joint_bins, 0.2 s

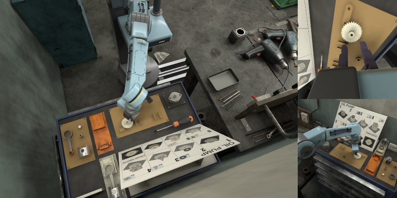R joints 16 55 -10 48 -21 80 17, 722 -263 57, 13 -17 -98, -87 -49 -3, 29. Torso joints 526. Base. Camera 988 -299 874, -37 17 -91, 35 94 3

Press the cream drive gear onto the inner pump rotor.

132 131 130 125 128 125 118 102 128 128 128 128
